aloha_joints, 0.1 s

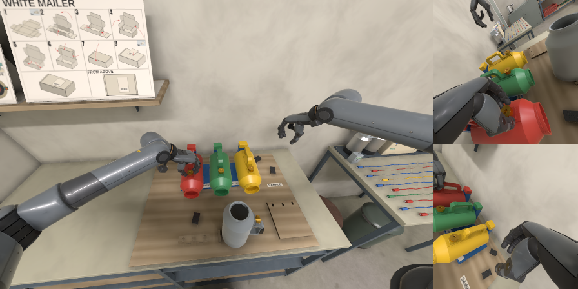R joints 63 97 -65 111 96 -44 7, 590 -345 335, 0 1 -100, 91 42 0, 32, tips 17 23 124, 26 71 124, 6 71 125, -13 40 67. L joints 44 53 -51 108 75 -57 -13, 556 76 196, 0 1 -100, -38 92 1, 25, tips 17 -26 123, 25 -67 124, 6 -68 125, -13 -40 64. Torso joints 780. Base. Head -5 41. Camera 133 -7 723, 75 -6 -66, -9 -100 0
[0.772, 0.923, -0.892, 1.892, 1.302, -0.996, -0.225, 0.26, 0.017, -0.026, 0.123, 0.025, -0.067, 0.124, 0.006, -0.068, 0.125, -0.013, -0.040, 0.064, 1.092, 1.686, -1.133, 1.944, 1.674, -0.774, 0.117, 0.33, 0.017, 0.023, 0.124, 0.026, 0.071, 0.124, 0.006, 0.071, 0.125, -0.013, 0.040, 0.067, 0.780, 0.000, 0.000, 0.000, -0.086, 0.721]

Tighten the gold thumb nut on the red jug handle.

[0.724, 0.926, -0.893, 1.950, 1.117, -0.969, 0.026, 0.18, 0.017, -0.030, 0.123, 0.025, -0.064, 0.125, 0.006, -0.063, 0.125, -0.013, -0.040, 0.066, 1.092, 1.685, -1.133, 1.942, 1.674, -0.775, 0.117, 0.33, 0.018, 0.022, 0.123, 0.026, 0.071, 0.124, 0.006, 0.071, 0.125, -0.013, 0.040, 0.067, 0.780, 0.000, 0.000, 0.000, -0.085, 0.721]
